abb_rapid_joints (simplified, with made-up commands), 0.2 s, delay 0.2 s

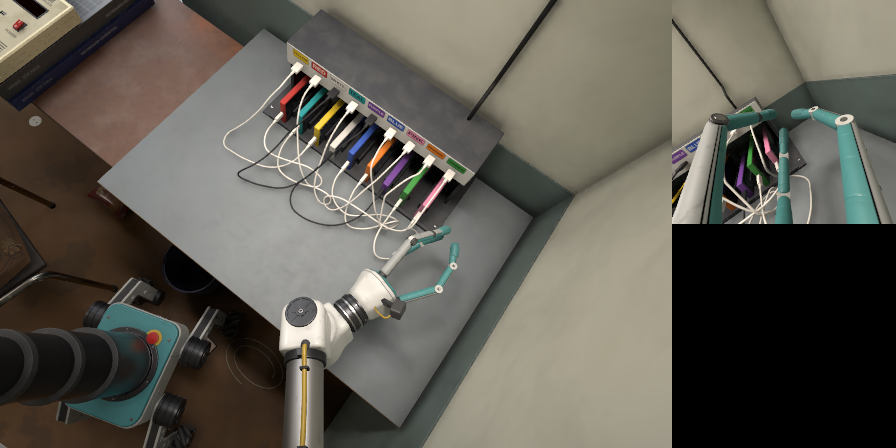R joints -40 58 6 114 125 54 86, 457 -636 144, 84 -54 -2, -29 -41 -87, 26, tips 0 -20 199, 17 10 199, -17 10 199. Torso joints 465. Base. Camera 180 -464 841, 32 3 -95, 33 -94 8
MoveAbsJ [-40.1,58.2,5.8,114.2,124.6,54.5,85.6], v10, fine, tool0;
g_MoveTo 26.4;
Set_thumb [0.0,-19.6,199.5];
Set_index [16.7,9.9,199.3];
Set_middle [-17.2,9.8,199.3];
Set_torso [464.8];
Set_base [0.0,0.0,0.0];

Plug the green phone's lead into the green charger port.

Stop;
